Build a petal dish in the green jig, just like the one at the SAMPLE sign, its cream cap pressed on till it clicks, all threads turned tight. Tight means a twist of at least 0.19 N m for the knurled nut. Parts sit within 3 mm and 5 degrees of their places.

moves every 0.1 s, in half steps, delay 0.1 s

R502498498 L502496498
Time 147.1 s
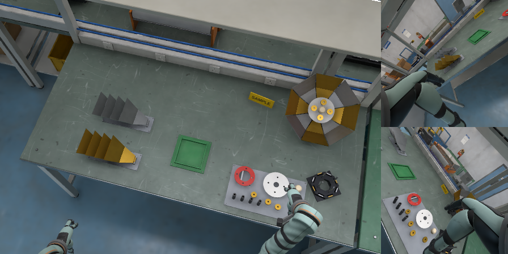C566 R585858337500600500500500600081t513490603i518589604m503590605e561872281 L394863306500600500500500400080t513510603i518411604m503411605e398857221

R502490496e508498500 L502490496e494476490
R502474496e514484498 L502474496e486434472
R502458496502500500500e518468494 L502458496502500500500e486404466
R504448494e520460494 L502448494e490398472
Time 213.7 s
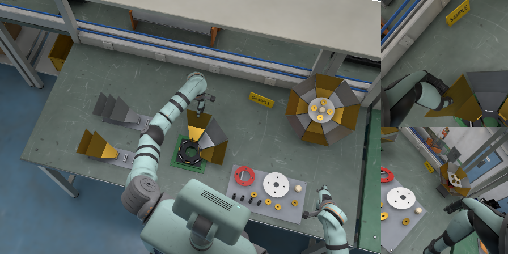C566 R618879343500600500526500597081t513490603i517585606m503588605e620860251 L505900445486576437476435427000t513468604i520456605m506456605e460851397

hold
hold
L498502498502500498500
L498506496
L498508496502500500500
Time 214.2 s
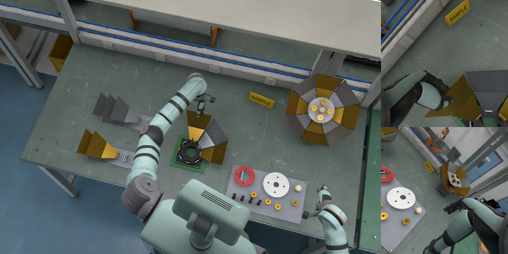C566 R618879343500600500526500597081t513490603i517585606m503588605e620860251 L505900444486577437476436427000t513468604i520456605m506456605e460852397

L498506498
L498502498
hold
hold
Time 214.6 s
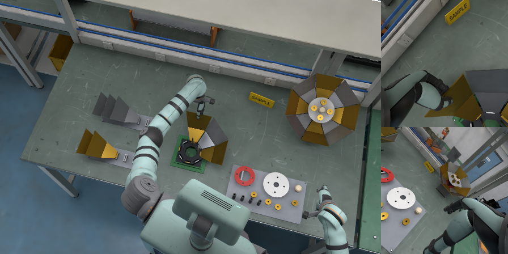C566 R618879343500600500526500597081t513490603i517585606m503588605e620860251 L505902444486577438476437427000t513468604i520456605m506456605e459853396

Lt500493498i499503499m500502499
Lt500498500i500501500m500501500
Lt500501500i500499500m500499500
Lt500501500i500498500
Lt500502500i500498500m500498500
Lt500502500i500497500m500497500
Lt500506500i500493500m500492500
Lt500504500
Lt500503500i500495500m500494500
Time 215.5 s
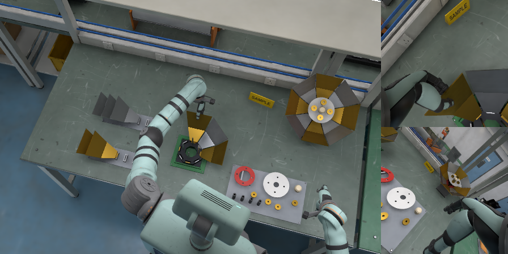C566 R618879343500600500526500597081t513490603i517585606m503588605e620860251 L505902444486577438476437426009t513473605i520450605m506451605e459853396

hold
Lt500501500
L500490502
L502484508
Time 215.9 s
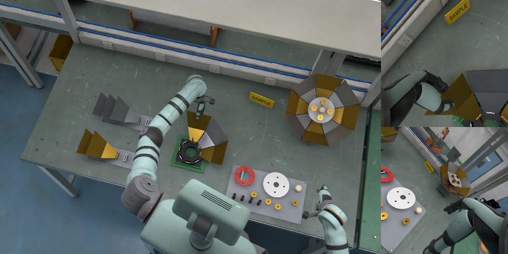C566 R618879343500600500526500597081t513490603i517585606m503588605e620860251 L505902444486577438476437427015t513474605i520447605m506446605e459853396

L502474516
L504468522
L504472520
L502480512
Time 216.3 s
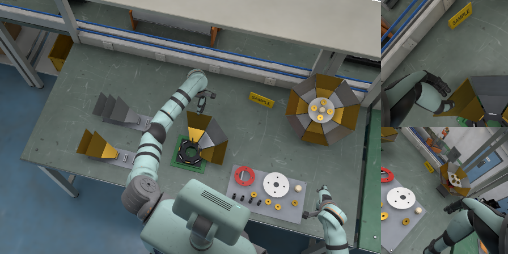C566 R618879343500600500526500597081t513490603i517585606m503588605e620860251 L506897448486577438476436427015t513475605i520447605m506446605e463849398

L498488504
hold
hold
hold
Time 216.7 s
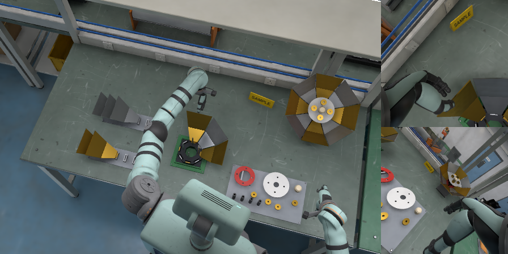C566 R618879343500600500526500597081t513490603i517585606m503588605e620860251 L506895450486577438476437427015t513475605i520447605m506446605e464847399

L490482498502498500500m500501500
L478464498502494500500
L458454501504486500500
L436454501506476498500
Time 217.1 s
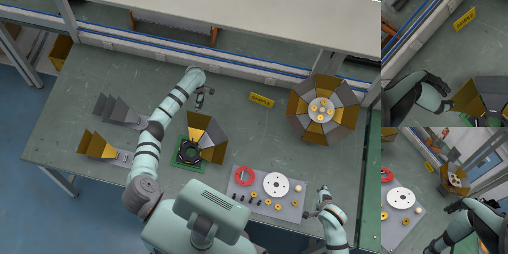C566 R618879343500600500526500597081t513490603i517585606m503588605e620860251 L503890450488578439479438425015t513475605i520447605m506447605e461847400

L414468501508464498500
L396486503510454500500
L390494503510450502500e414510473
L392496503510450504500
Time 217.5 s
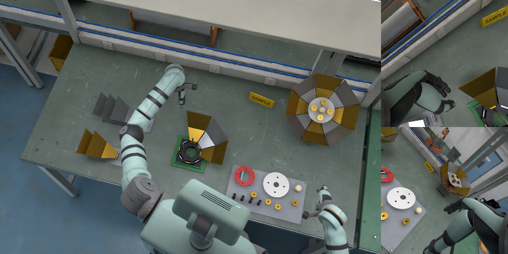C566 R618879343500600500526500597081t513490603i517585606m503588605e620860251 L484885451506583444503444417015t513475605i520447605m506447605e442848397

L394496503510452504500
L396494503510452506500
L394494501510450508500
L394496501510450508500e442492467
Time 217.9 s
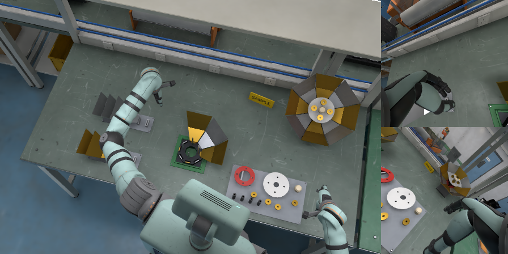C566 R618879343500600500526500597081t513490603i517585606m503588605e620860251 L461885453523588457536452420015t513475605i520447605m506447605e424848390

L394496501508452508500e452490471
L396496501508452510500e456484473
L398494501508450510500e462482477
L398494501506450512500e470482480
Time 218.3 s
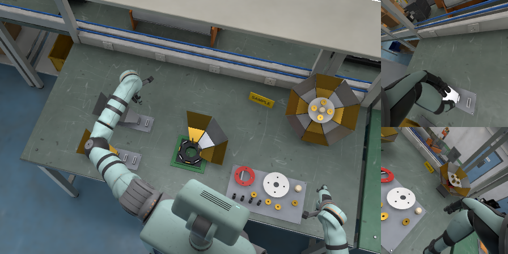C566 R618879343500600500526500597081t513490603i517585606m503588605e620860251 L437885454531592474567460437015t513475605i520447605m506447605e411845383

L396494501504452512500e476482486
L402496501504454512500
L420506501504460512500
L442516499502470510500
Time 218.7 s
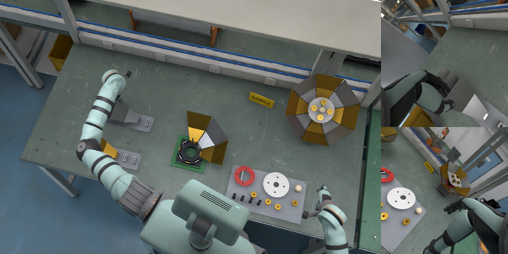C566 R618879343500600500526500597081t513490603i517585606m503588605e620860251 L415885455530595489588468465015t513475605i520447605m506447605e405841379

L470530496500482506500
L496538496
L506530496502498502500
L504516496
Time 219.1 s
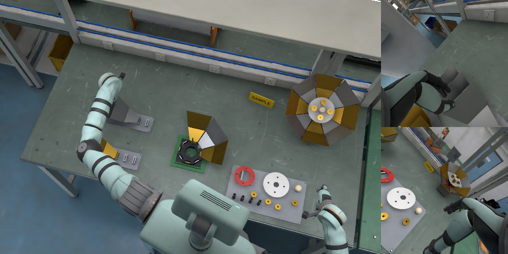C566 R618879343500600500526500597081t513490603i517585606m503588605e620860251 L409892455528596492593471476015t513475605i520447605m506447605e406842379

L504506498
L502500498
hold
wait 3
L502496496
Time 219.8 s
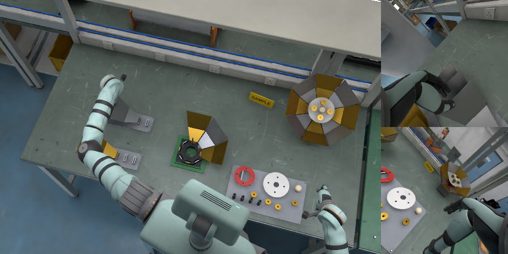C566 R618879343500600500526500597081t513490603i517585606m503588605e620860251 L410894455527596493593472476015t513475605i520447605m506447605e406844378

hold
hold
hold
L506514500
L510534500498500500500
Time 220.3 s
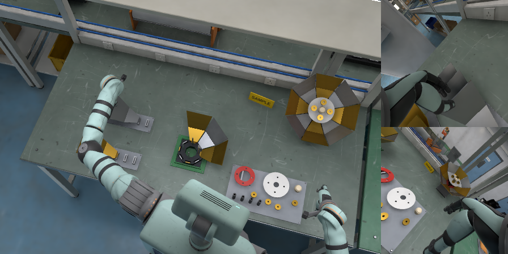C566 R618879343500600500526500597081t513490603i517585606m503588605e620860251 L410894455527596493593472476015t513475605i520447605m506447605e406844378

L510536498
L510530496
L508520496
L504512496
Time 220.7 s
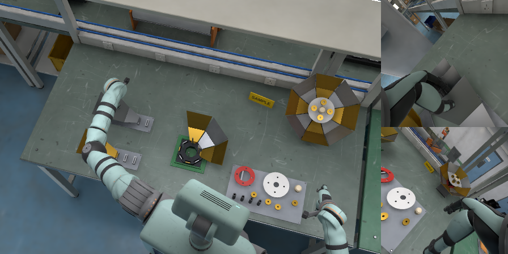C566 R618879343500600500526500597081t513490603i517585606m503588605e620860251 L412902455527596492593471476015t513475605i520447605m506447605e409847379

hold
hold
Lt500497500i500503500m500503500
Lt500495500i500505500m500505500
Lt500495500
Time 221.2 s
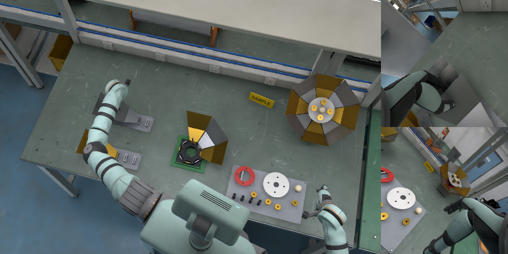C566 R618879343500600500526500597081t513490603i517585606m503588605e620860251 L413904455527596492593471476014t513475605i520447605m506448605e409848379

Lt500495500i500505500m500505500
Lt500495500i500505500m500505500
Lt500495500i500505500m500505500
Lt500497500i500505500m500501500
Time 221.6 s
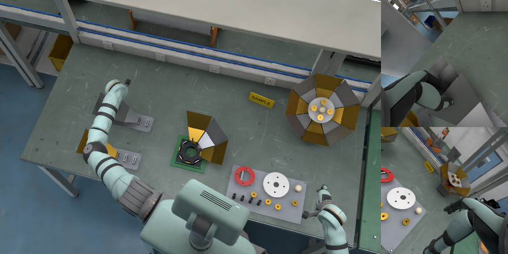C566 R618879343500600500526500597081t513490603i517585606m503588605e620860251 L413904455527596492593471476003t513469605i520453606m506453605e409848379

Lt501495498i499502499m499502499
L502498498t501491496i499504497m499503497
Lt501489496i498505497m499504498
Lt501489496i499505498m500505498
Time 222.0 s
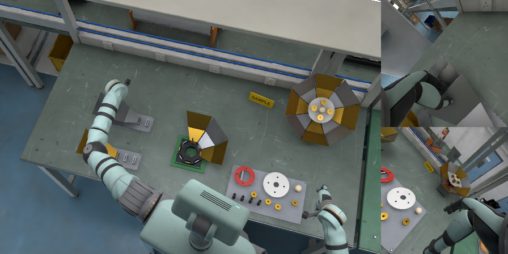C566 R618879343500600500526500597081t513490603i517585606m503588605e620860251 L413904455528596492593471476001t513468605i520455606m505455605e410848379

Lt501490497
L498494498500500496500
L498494498498500490500
L496492498496500484500
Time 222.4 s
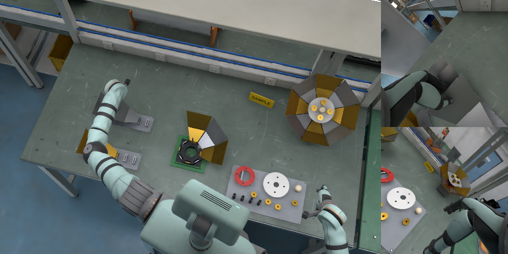C566 R618879343500600500526500597081t513490603i517585606m503588605e620860251 L413904455530595492592469476000t513467604i520455605m506455605e409848379

L496490500496500476500
L496488500494500472500
L496488498494500470500
L496488498494502470500
